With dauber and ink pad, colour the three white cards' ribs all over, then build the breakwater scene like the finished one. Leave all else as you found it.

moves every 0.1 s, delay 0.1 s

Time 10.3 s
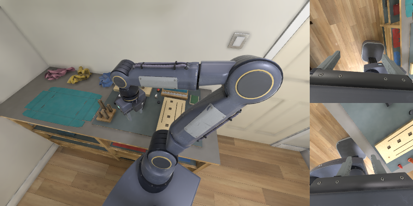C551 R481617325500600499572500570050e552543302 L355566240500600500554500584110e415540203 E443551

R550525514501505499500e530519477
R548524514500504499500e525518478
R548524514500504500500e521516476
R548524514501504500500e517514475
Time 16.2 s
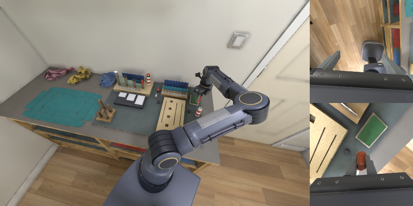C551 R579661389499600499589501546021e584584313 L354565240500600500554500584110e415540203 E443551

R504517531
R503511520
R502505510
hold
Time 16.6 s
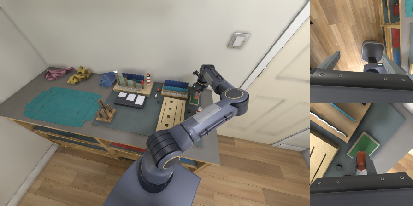C551 R581669403499600500589501545021e581593326 L354565240500600500554500584110e415540203 E443551

hold
hold
hold
hold
hold
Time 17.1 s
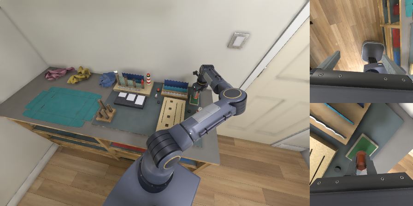C551 R581669404500600500589500545021e581594327 L354565240500600500554500584110e415540203 E443551

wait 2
R500505498
R500511498
R500513499
R500512499
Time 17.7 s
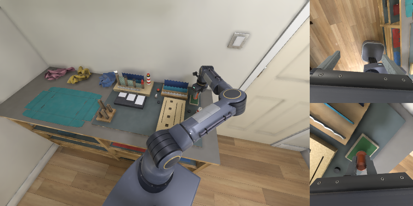C551 R581672403500600500589500545021e581595327 L354565240500600500554500584110e415540203 E443551

R500509499
R500506499
R500503499
R500501499
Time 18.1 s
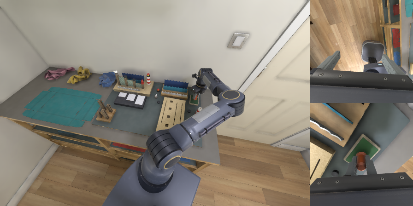C551 R581676404500600500589500545021e581597328 L354565240500600500554500584110e415540203 E443551

R499493499
R496484498
R483478496
R467480494
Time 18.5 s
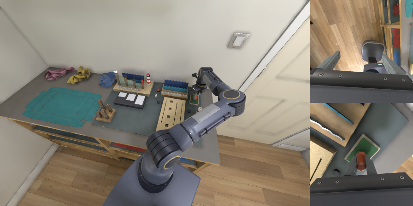C551 R581673403500600500589500545021e581595327 L354565240500600500554500584110e415540203 E443551

R454488493
R447495492
R444499492
R442499492
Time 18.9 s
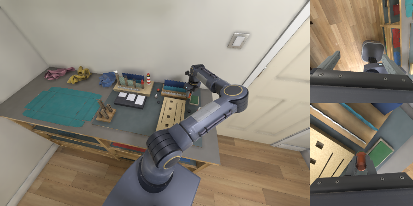C551 R563668401500600500589500545021e579588327 L354565240500600500554500584110e415540203 E443551

R444499491e490495513
R444499491
R443499491
R443499492
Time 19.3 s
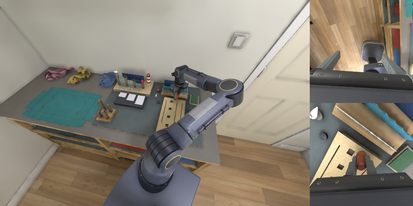C551 R539668398500600500589500545021e575586332 L354566240500600500554500584110e415540203 E443551

R443499492
R444500492
R443499491
R444499491
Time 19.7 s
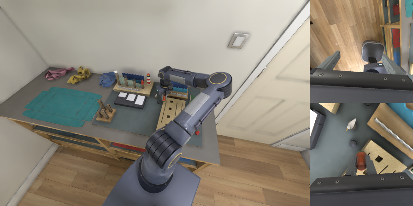C551 R515668395500600500589500545021e566584341 L354566240500600500554500584110e415540203 E443551

R443499491
R444499491
R445499492e466510526
R447499492e468511523
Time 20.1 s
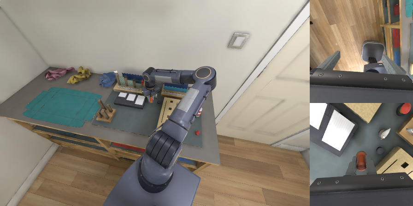C551 R491668391500600500589500545021e554585352 L355566240500600500554500584110e415540203 E443551

R457499493
R471499495
R486499497
hold
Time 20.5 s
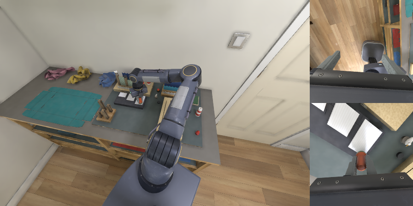C551 R473668389500600500589500545021e543588360 L355566240500600500554500584110e416540203 E443551

R500499499
hold
R500500499
R500507500
R500513500
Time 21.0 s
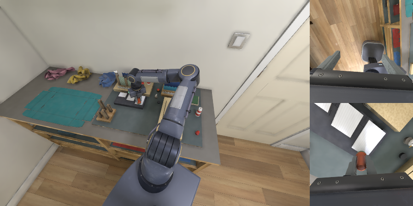C551 R472669389500600500589500545021e542589361 L355566240500600500554500584110e416540203 E443551

R498512500
R495508500
R489504503
R485502506
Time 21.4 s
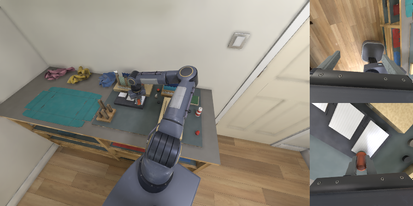C551 R471673389500600500589500545021e540592362 L355565240500600500554500584110e415540203 E443551

R490502514
R499502520
R505502524
R508502526
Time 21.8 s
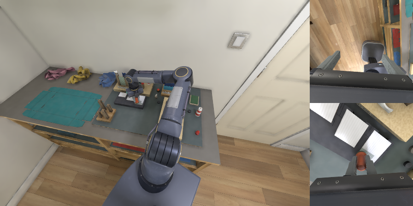C551 R467673395500600500589500546021e536594364 L355566240500600500554500584110e416540203 E443551

R508502526
R507502525
R508502524
R510502521
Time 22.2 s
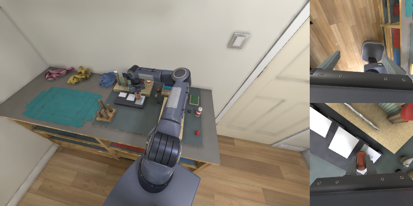C551 R469673405500600500589501546021e534597365 L355566240500600500554500584110e416540203 E443551

R516502511
R521502502
R521502493
R516502487
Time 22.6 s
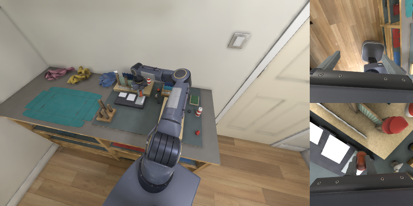C551 R474673410499600500589501546021e536597365 L355566240500600500554500584110e416540203 E443551

R508502480
R500502475
R496502472
R495502472
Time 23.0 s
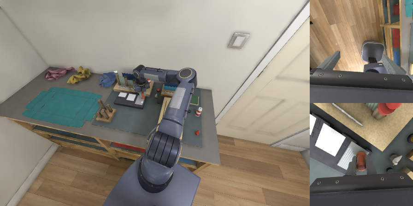C551 R477673403500600501589500545021e542594362 L355565240500600500554500584110e415540203 E443551

R495502472
R495502473
R493502477
R491502482
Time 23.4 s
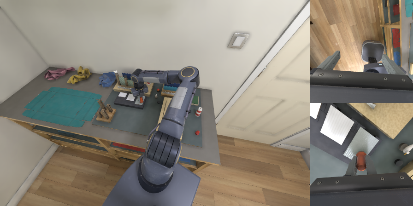C551 R475673394500600501589500545021e543592361 L355566240500600500554500584110e415540203 E443551

R493502488
hold
hold
hold
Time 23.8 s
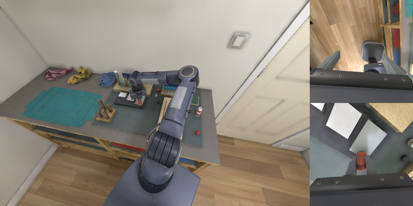C551 R472673389500600501589500545021e542591361 L355566240500600500554500584110e415540203 E443551

R495499498
R492495499
R496486501
R507478501
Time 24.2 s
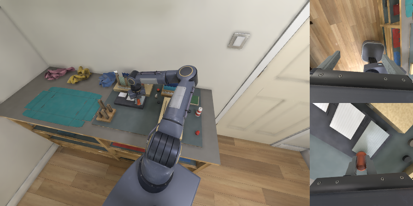C551 R470672389500600500589500546021e541591361 L355565240500600500554500584110e416540203 E443551

R526481502
R543489504
R553496506
R555500506
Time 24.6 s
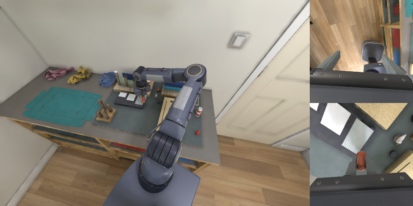C551 R483666391499600500589500546021e547586356 L355565240500600500554500584110e416540203 E443551

R556501506
R556502505
R557502506e528500476
R557502506e526503477
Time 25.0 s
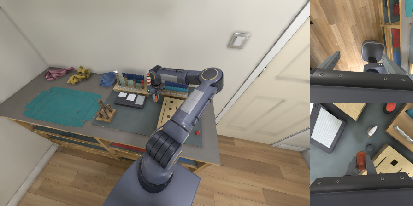C551 R506667394499600500589501546021e561583346 L355565240500600500554500584110e415540203 E443551

R557501506e523503478
R556501506e520503479
R556501506
R557502506
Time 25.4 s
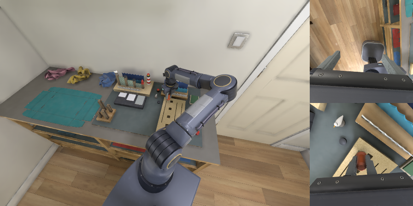C551 R530668397499600500589501546021e571584337 L355566240500600500554500584110e415540203 E443551

R556501505
R556502505
R556502506
R556501506
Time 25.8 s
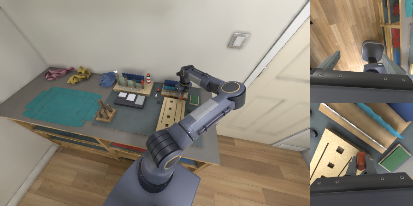C551 R554669400499600500589501546021e577587329 L354565240500600500554500584110e415540203 E443551

R555501505
R552501505
R543501504
R528500503
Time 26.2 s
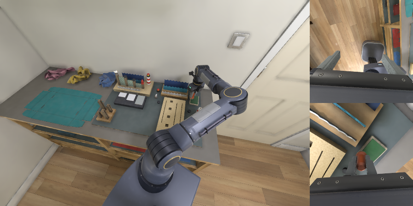C551 R576670403499600500589501545021e580592327 L354565240500600500554500584110e415540203 E443551

R513500501
hold
hold
R500498499
R500499499
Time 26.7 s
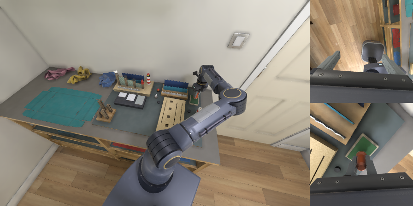C551 R581670403500600500589500546021e581594327 L354565240500600500554500584110e415540203 E443551

R500505499
R500511499
R500512499
R499510499
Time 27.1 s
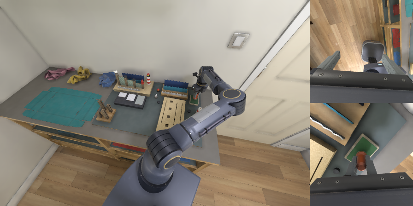C551 R581673403500600500589500546021e581595327 L354565240500600500554500584110e415540203 E443551

R499508499
R500506499
hold
R500501499
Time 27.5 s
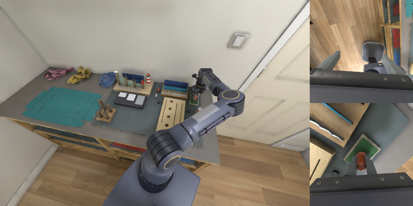C551 R581676404500600500589500545021e581597328 L354566240500600500554500584110e415540203 E443551

R500493499
R497484499
R485479498
R470480498
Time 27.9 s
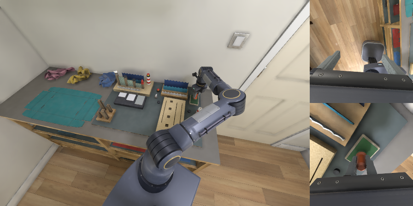C551 R580672404500600500589500545021e581595327 L354565240500600500554500584110e415540203 E443551

R457487498
R449495497
R446499497e492494509
R445499497e491496512
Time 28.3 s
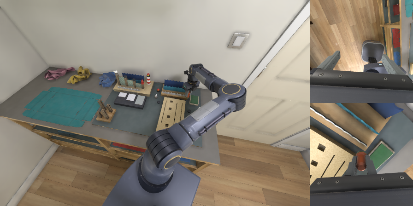C551 R561668403500600500589500545021e578589328 L354565240500600500554500584110e415540203 E443551

R446499497500500500500e489496514
R444499497
R446499497
R446499497
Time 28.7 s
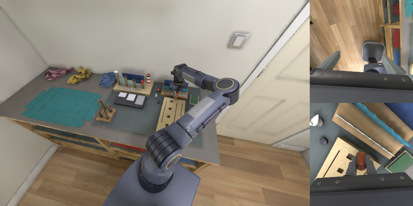C551 R538668402500600500589500545021e574587334 L354565240500600500554500584110e415540203 E443551

R446499497
R445499497
R446499497
R445499497
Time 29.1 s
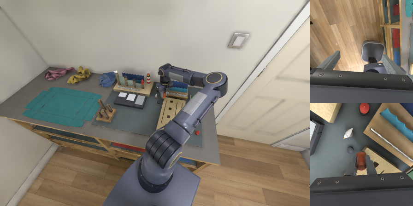C551 R515668401500600500589500545021e566586343 L355566240500600500554500584110e415540203 E443551

R446499497
R447499497
R446499497
R445499497
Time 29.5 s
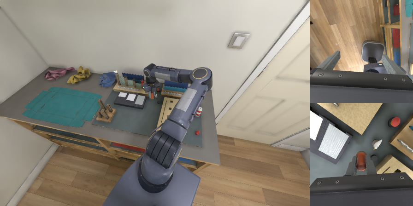C551 R492668401500600500589500545021e554588353 L355565240500600500554500584110e415540203 E443551

R446499497
R447499497
R446499497
R449499497
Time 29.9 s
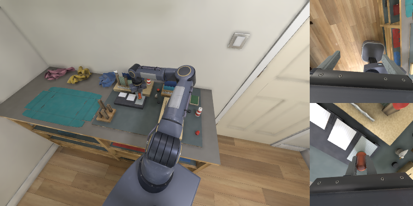C551 R469668400500600500589500545021e538591362 L355565240500600500554500584110e416540203 E443551

R460499498
R474499498
R487499498
hold
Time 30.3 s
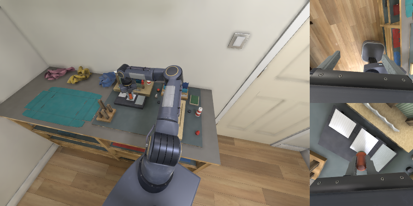C551 R454668399500600500589500546021e525595367 L355566240500600500554500584110e416540203 E443551

hold
R501506500
R500513500
R498514500
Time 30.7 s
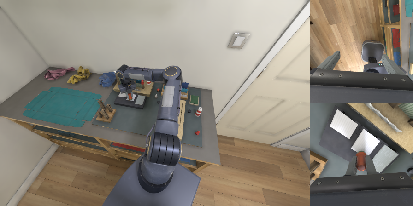C551 R454670399500600500589500545021e524595367 L355565240500600500554500584110e416540203 E443551

R495509500
R489503502
R485502506
R490502514
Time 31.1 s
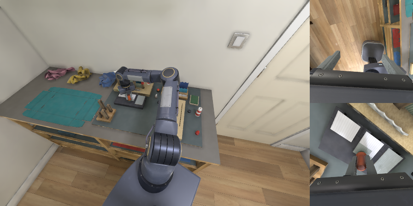C551 R451673401500600500589500545021e521598369 L355565240500600500554500584110e415540203 E443551

R499502520
R506502525
R508502525
R509502523
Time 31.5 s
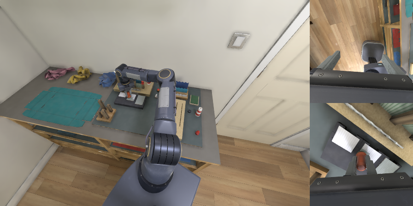C551 R450673409500600500589500546021e517601369 L355566240500600500554500584110e416540203 E443551

R511502518
R517502509
R523502499
R521502491
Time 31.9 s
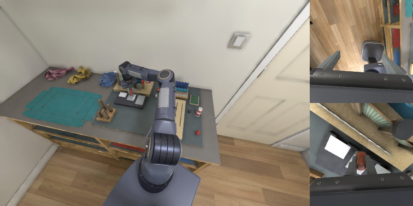C551 R455673415500600500589500546021e517602370 L355566240500600500554500584110e416540203 E443551

R514502485
R504502479
R499502474
R496502472
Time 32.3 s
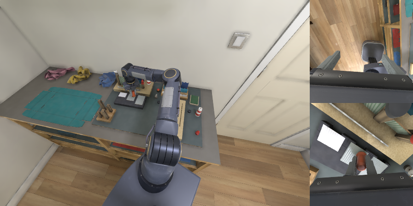C551 R458673409500600501589500545021e524599368 L355565240500600500554500584110e416540203 E443551

R494502473
R490502480
R486501488
R488495494
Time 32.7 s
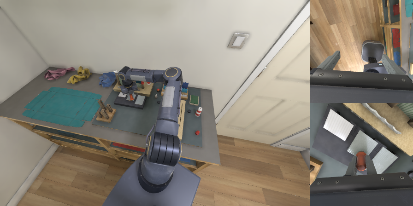C551 R455673400500600501589500545021e525597368 L355565240500600500554500584110e415540203 E443551

R494488498
R506481500
R519479500
R537486499
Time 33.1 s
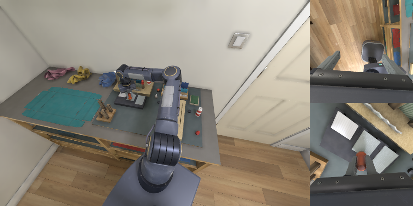C551 R455668400500600500589500545021e524595367 L355566240500600500554500584110e416540203 E443551

R550494500
R556499501e542494485
R557500501
R557502501
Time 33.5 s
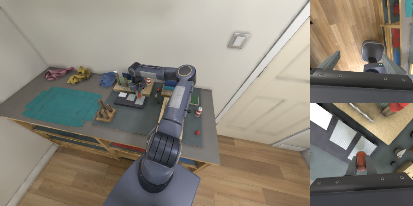C551 R475666400500600500589500545021e539591362 L355565240500600500554500584110e416540203 E443551

R557502500
R558501501
R558501500
R558501501
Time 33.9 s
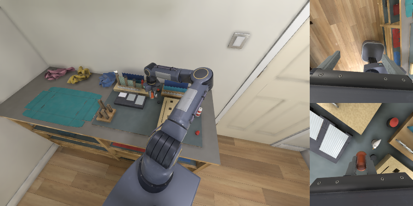C551 R499667401500600500589500546021e554588353 L355566240500600500554500584110e415540203 E443551

R557501501
R557501501
R557501500
R556501500
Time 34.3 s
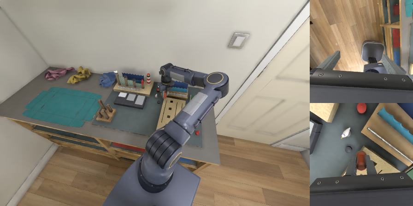C551 R523668402500600500589500546021e566586343 L355566240500600500554500584110e415540203 E443551

R557501500
R558501501
R558501501e517509482
R556501500
